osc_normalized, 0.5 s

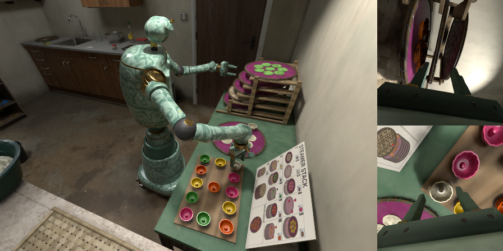R 478 -458 65, 1 -4 -100, -86 -50 1, 70. L 654 301 264, 79 -61 1, -1 0 100, 50. Base. Camera 193 -1078 837, 4 78 -62, 100 -8 -4

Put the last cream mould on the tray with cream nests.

[-0.012, 0.014, -0.099, 0.000, 0.000, 0.000, -0.27, 0.155, -0.109, -0.023, 0.000, 0.000, 0.000, 0.09, 0.000, 0.000, 0.000]
